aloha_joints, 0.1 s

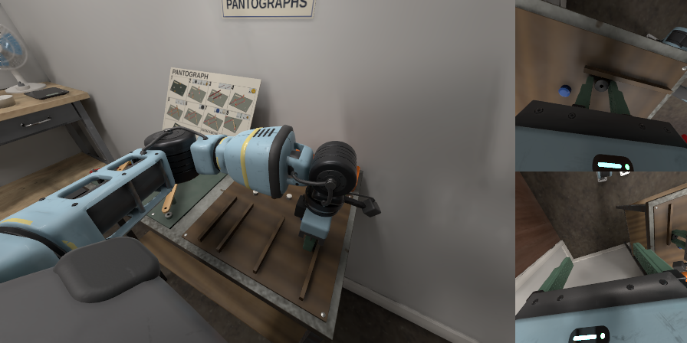R joints 154 48 -88 120 -59 101 -104, 384 -198 228, 0 0 -100, 0 100 0, 110. L joints 114 27 -81 105 -96 97 -4, 479 84 16, -1 0 -100, -99 -15 1, 29. Torso joints 328. Base. Head 34 39. Camera 210 48 414, 64 44 -63, 56 -83 0
[1.981, 0.468, -1.417, 1.837, -1.677, 1.691, -0.071, 0.26, 2.683, 0.843, -1.531, 2.101, -1.023, 1.761, -1.823, 1.00, 0.328, 0.000, 0.000, 0.000, 0.600, 0.681]

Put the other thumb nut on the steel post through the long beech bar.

[1.981, 0.467, -1.417, 1.837, -1.677, 1.691, -0.072, 0.00, 2.683, 0.843, -1.532, 2.101, -1.023, 1.761, -1.823, 1.00, 0.329, 0.000, 0.000, 0.000, 0.600, 0.681]
